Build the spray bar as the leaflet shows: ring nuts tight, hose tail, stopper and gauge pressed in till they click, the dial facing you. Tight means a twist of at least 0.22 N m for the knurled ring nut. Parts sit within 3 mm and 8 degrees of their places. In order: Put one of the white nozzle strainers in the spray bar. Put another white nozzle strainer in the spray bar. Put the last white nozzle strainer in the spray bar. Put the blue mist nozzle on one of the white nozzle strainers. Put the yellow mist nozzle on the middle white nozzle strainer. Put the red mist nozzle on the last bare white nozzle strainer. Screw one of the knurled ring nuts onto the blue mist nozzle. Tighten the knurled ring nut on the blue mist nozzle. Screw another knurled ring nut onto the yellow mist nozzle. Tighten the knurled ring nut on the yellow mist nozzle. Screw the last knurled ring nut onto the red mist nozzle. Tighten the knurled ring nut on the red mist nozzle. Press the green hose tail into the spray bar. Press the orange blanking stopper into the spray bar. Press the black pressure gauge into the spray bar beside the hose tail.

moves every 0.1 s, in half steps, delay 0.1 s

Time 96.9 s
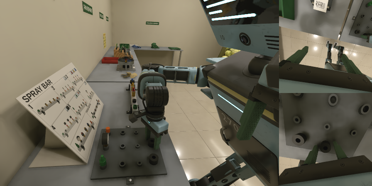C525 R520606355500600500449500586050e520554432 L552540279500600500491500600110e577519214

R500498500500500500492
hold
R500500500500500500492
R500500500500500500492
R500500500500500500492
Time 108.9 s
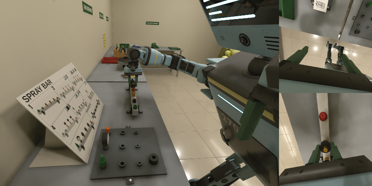C525 R496588468500600500400500495033e569550485 L552540279500600500491500600110e577519214

R500500500500608500500
R500500500502606500500
R498500500502608500500e498496500
R498500500502608500500
R498500500502608500500
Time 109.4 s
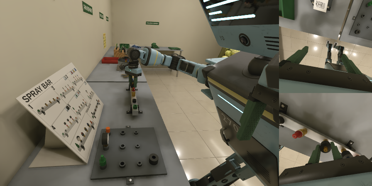C525 R496589468500600500444500583033e569550485 L552540279500600500491500600110e577519214

R498500500502608500500
R498500500502608502500
R498500500502608502500
R498500502502608500500e502492502
R498500502502606500500
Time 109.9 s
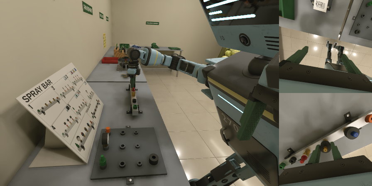C525 R496589468500600499541500591033e569550485 L552540279500600500491500600110e577519214

R498500502502608500500
R498500502502608500500
R498500502502608500500
R500500502502608500500
R500500502502608498500
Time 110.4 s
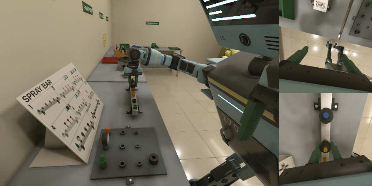C525 R496589468500600499599501513033e569550486 L552540279500600500491500600110e577519214

R500500502502608498500
R500500502502608500500
R500500502502600500500e498496500
R500500502500562500500
R500500502500522500500
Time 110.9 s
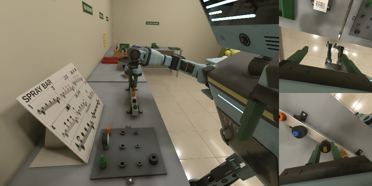C525 R496589468500600500568500427033e569550486 L552540279500600500491500600110e577519214

hold
hold
R500500502500500500510
R500500502500500500509
hold
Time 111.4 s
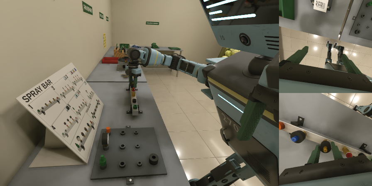C525 R496589468500600500564500424042e569550486 L552540279500600500491500600110e577519214

hold
R500500498500474500500
R500500498500430500500
R500500500500400500500
R500500500500392500500
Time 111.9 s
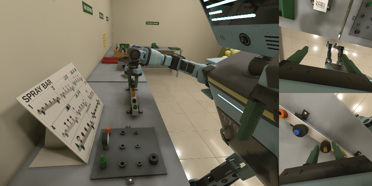C525 R496589468500600500591500459042e569550486 L552540279500600500491500600110e577519214

R500500500500390500500e502494502
R500500500500390500500
R500500500500390500500
R500500500500390498500
R500500500500392498500
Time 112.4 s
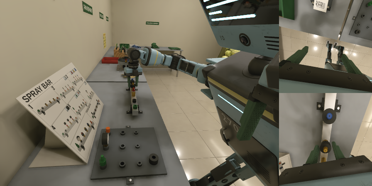C525 R496589468500600500581500558042e569550485 L552540279500600500491500600110e577519214

R500502500500390500500
R500500500498390500500
R500498500498390500500e502494502
R500500500500390500500
R500500500500390500500
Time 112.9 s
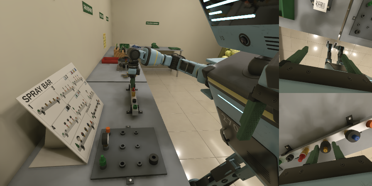C525 R496589468500600500491500600042e569549486 L552540279500600500491500600110e577519214

R500502500500390500500
R500500500500390500500
R500500500500390500500
R500500500500392500500
R500500500500392500500e498496500
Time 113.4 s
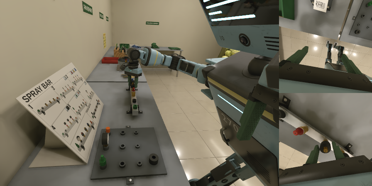C525 R496589468500600500410500543042e569550485 L552540279500600500491500600110e577519214

R500500500500390500500
R500500500500390500500
R500500500500390500500
R500498500500416500500
R500500500500460500500
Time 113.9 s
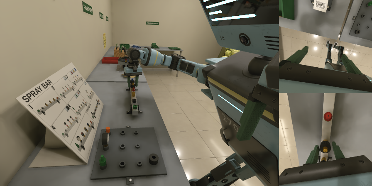C525 R496589468500600500415500447042e569550485 L552540279500600500491500600110e577519214

hold
hold
R500500500500500500486
hold
hold
R500500500
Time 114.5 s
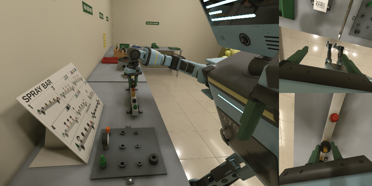C525 R496589468500600500416500445033e569550486 L552540279500600500491500600110e577519214

R500500500500526500500
R500500500500568500493e502494502
R500500500500596500504
R500500500500606500500
R500500500500608500500
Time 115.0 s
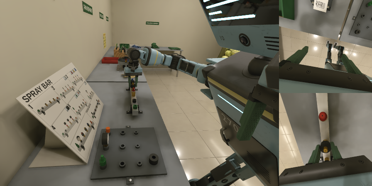C525 R496589468500600500400500496033e569550486 L552540279500600500491500600110e577519214

R500500500500608500500
R500500500500608500500
R500500500500608500500
R500500500502608500500e498496500
R500500500502606500500
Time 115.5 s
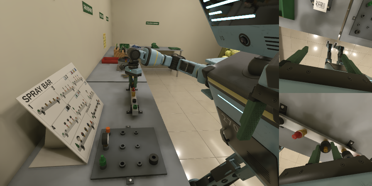C525 R496589468500600500445500583033e569550486 L552540279500600500491500600110e577519214

R500500500500606500500
R500500500500608500500
R500500500502608500500
R500500500502608500500e502494502
R500500500502608500500
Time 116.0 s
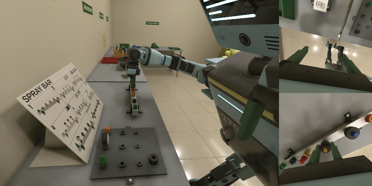C525 R496589468500600500542500591033e569550486 L552540279500600500491500600110e577519214

R500500502502608500500
R500500502502608500500
R500500502502608500500
R500500500502608500500
R500500500502608498500
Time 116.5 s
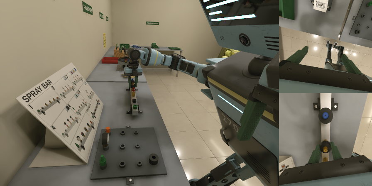C525 R496589468500600500599501512033e569550486 L552540279500600500491500600110e577519214

R500500500500608498500
R500500502500608500500e498496500
R500500502500582500500
R500500502500540500500
hold
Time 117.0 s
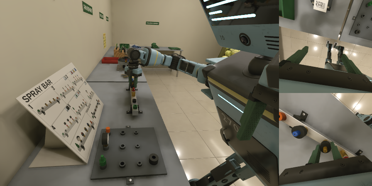C525 R496589468500600500573500431033e569550486 L552540279500600500491500600110e577519214

hold
R500500500500500500510
hold
hold
hold
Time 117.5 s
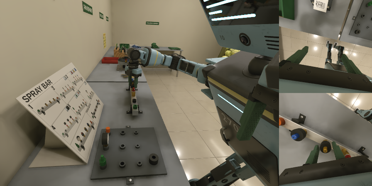C525 R496589468500600500571500430043e569550486 L552540279500600500491500600110e577519214

R500500500500492498500
R500500500500454498500
R500500500500412500500
R500500500500394500500
R500500500500392500500e502494502
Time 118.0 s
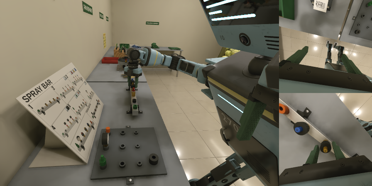C525 R496589468500600500595500468043e569550485 L552540279500600500491500600110e577519214

R500500500498390500500
R500500500498390500500
R500502500500390500500
R500500500500390500500
R500500500500390500500
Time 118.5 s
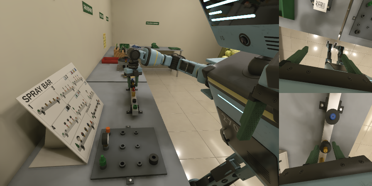C525 R496589468500600500576500565043e569550486 L552540279500600500491500600110e577519214

R500500500500390500500
R500500500500390500500e502494502
R500500500500390498500
R500498500498392500500
R500500500498392500500
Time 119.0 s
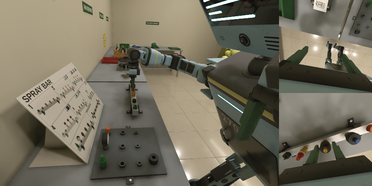C525 R496589468500600500482500598043e569550486 L552540279500600500491500600110e577519214

R500500500500390500500
R500500500500390500500
R500502500500390500500
R500500500500390500500e498496500
R500500500500390500500
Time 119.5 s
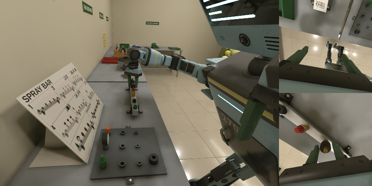C525 R496589468500600500406500534043e569550486 L552540279500600500491500600110e577519214

R500500500500390500500
R500502500500390500500
R500500500500398500500
R500498500500438500500
R500500500500478500500
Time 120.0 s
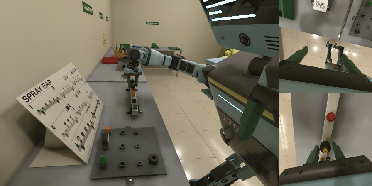C525 R496589468500600500419500442043e569550485 L552540279500600500491500600110e577519214

hold
R500500500500500500481
hold
hold
hold
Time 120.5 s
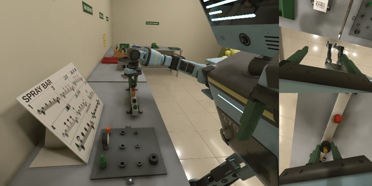C525 R496589468500600500421500438032e569550485 L552540279500600500491500600110e577519214

R500500500500508500500
R500500500500546500500
R500500500500586500500e502494502
R500500500500604500500
R500500500500606500500
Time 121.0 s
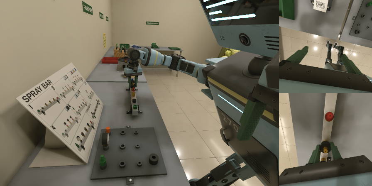C525 R496589468500600500403500477032e569550486 L552540279500600500491500600110e577519214

R500500500500608500500
R500500500502608500500
R500500500502608500500
R500500500502608500500
R500500500502608500500e498496500
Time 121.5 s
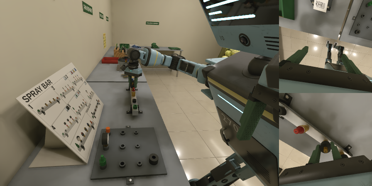C525 R496589468500600499430500571032e569550486 L552540279500600500491500600110e577519214

R500500500502608500500
R500500500502608500500
R500500500502608498500
R500500500502608498500
R500500500502608498500e498496500
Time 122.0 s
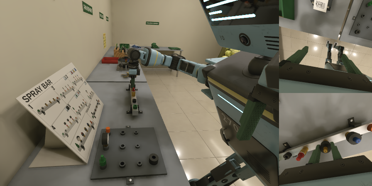C525 R496589468500600499524501597032e569550486 L552540279500600500491500600110e577519214

R500500500502608498500
R500500500502606498500
R500500500502608498500
R500500500502608498500
R500500500502608498500
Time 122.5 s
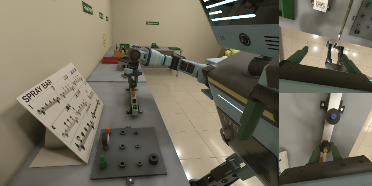C525 R496590468499600499595501530032e569550486 L552540279500600500491500600110e577519214

R500500500502608498500e496494500
R500500500502606498500
R500500500500600498500
R500500500500566498500
R500500502
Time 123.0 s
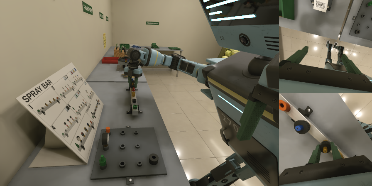C525 R496590468500600500582500442033e569550486 L552540279500600500490500600110e577519214

hold
R500500502500506500500
hold
hold
R500500502500504500514
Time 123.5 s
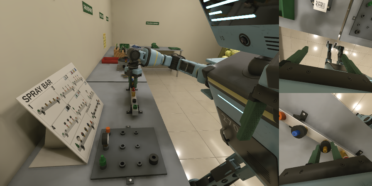C525 R496590468500600500578500438033e569550485 L552540279500600500491500600110e577519214

hold
hold
hold
R500496498
R500476498
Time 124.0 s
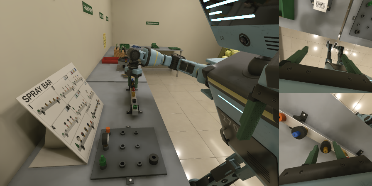C525 R496590468500600500577500437047e569550486 L552540279500600500491500600110e577519214

R500452498500498500500
R502426492500494500500
R503408480500486500503
R507422452500468500500
R512452424500452500500e474482489
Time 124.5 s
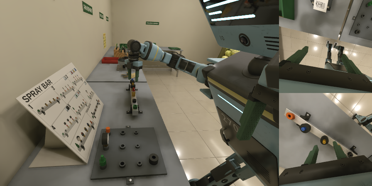C525 R496572465500600500582500443050e564546483 L552540279500600500491500600110e577519214

R517488406500438498500e480490489
R519514399500432498500
R521526395500430498500
R521526393498430500500
R519528395498430500500
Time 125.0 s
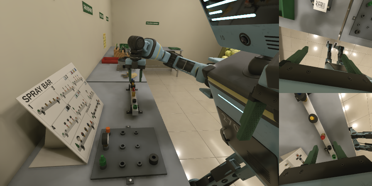C525 R501572438500600501600500501050e557546479 L552540279500600500491500600110e577519214

R519526395498430498500e459500473
R519526395498430498500e453502467
R519526395498430500500e447508458
R521528395500430500500e445512454
R521524395500432500500e446496448
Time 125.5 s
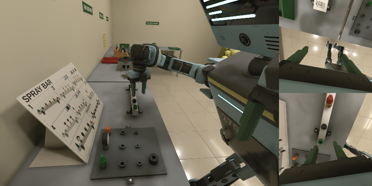C525 R506579408500600500577500563050e543548469 L552540279500600500491500600110e577519214

R519526397498432500500e446492440
R519526397498430500500e446498434
R519526397500430500500e444508424
R519526395500430500500e446512418
R519526395498432498500e453512417
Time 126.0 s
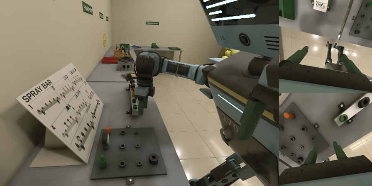C525 R511586379500600501521500598050e528548449 L552540279500600500491500600110e577519214

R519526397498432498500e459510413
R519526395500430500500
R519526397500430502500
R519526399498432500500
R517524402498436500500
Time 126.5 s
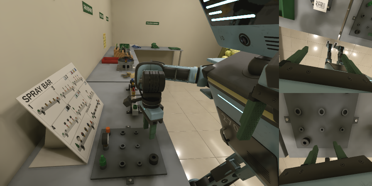C525 R517594350500600500456500590050e518552423 L552540279500600500491500600110e577519214

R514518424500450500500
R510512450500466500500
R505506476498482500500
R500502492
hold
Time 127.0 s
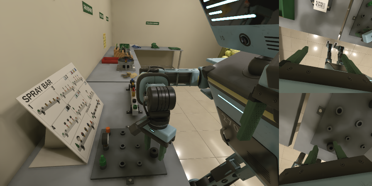C525 R519597335500600500428500569050e517553411 L552540279500600500491500600110e577519214

hold
R503502520e501494520
R507508538
R507518538
R505530528
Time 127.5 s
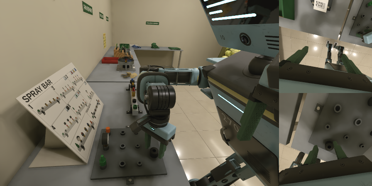C525 R520599340500600500428500569050e518554417 L552540279500600500491500600110e577519214

R502534514
R502532504
R500518500
R500506500
hold
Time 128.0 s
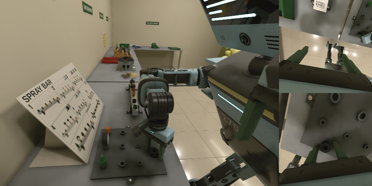C525 R521606343500600500428500569050e518558419 L552540279500600500491500600110e577519214

R500500500500500500492
R500500500
hold
R500500500500500500492
hold
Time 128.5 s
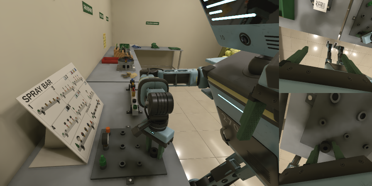C525 R521606343500600500428500569035e518558419 L552540279500600500491500600110e577519214

R500500500500500500492
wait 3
R500500500500500500492
hold
hold
R500478500
R498452506500496500500
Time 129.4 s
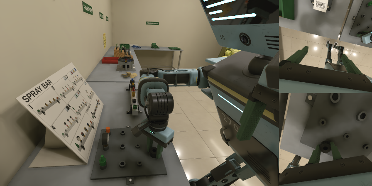C525 R521605343500600500428500569032e518557419 L552540279500600500491500600110e577519214

R493438528500478500500
R486438558502458500500
R481452583500440498500
R477472599500428498500
R475480605500422500500e533494597
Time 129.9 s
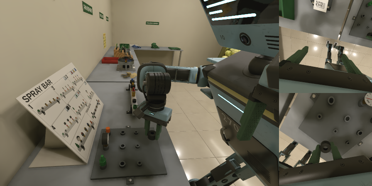C525 R517591357500600499408500539032e522551435 L552540279500600500491500600110e577519214

R477482605500420500500e541492597
R477480605500420500500
R475480607502420500500
R475484607502422498500
R475482605500422498500
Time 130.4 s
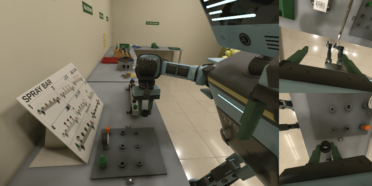C525 R511586387500600500406500466032e535550460 L552540279500600500491500600110e577519214

R477482603500422500500
R477482601500422502500
R475482601500422500500e553492548
R475482601500424500500e553488544
R475482601500424500500
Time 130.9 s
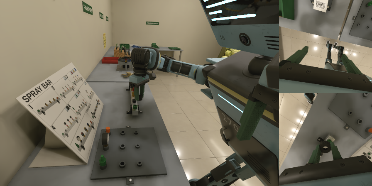C525 R504581415500600500453500412032e550549475 L552540279500600500491500600110e577519214

R477482601500424500500
R477482599500424500500
R477482599500424502500
R482496577500442502500
R489516544502466500500
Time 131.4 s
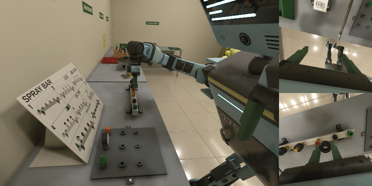C525 R499576443500600499520499402032e560549481 L552540279500600500491500600110e577519214

R495520518502484500500
hold
hold
hold
hold
